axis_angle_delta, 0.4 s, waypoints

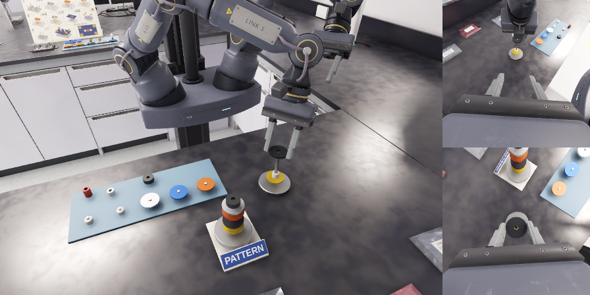R 551 45 123, 22 -30 -93, -80 -59 0, 45. L 416 236 219, 43 -61 -67, -82 -57 0, 53. Base. Camera 961 -252 528, -73 27 -63, 37 93 -3

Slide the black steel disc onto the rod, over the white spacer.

right position: 0.0 0.1 -0.7; gripper: 3.6
left position: 0.0 0.0 0.0; rotation: 0.85 0.17 0.51 0.1
base: 0.0 0.0 0.0
